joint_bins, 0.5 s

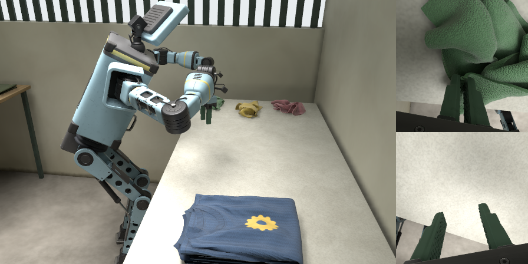R joints 104 64 -61 128 94 -106 47, 398 -291 964, 1 0 -100, 27 -96 0, 44. L joints 109 58 -85 86 93 -85 9, 544 374 851, -5 -12 -99, -32 -94 13, 7. Torso joints 382. Base. Camera 103 -1671 1540, 17 90 -41, 98 -18 0

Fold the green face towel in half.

128 128 128 128 128 128 128 103 150 127 136 143 129 102 149 14 128 128 128 128
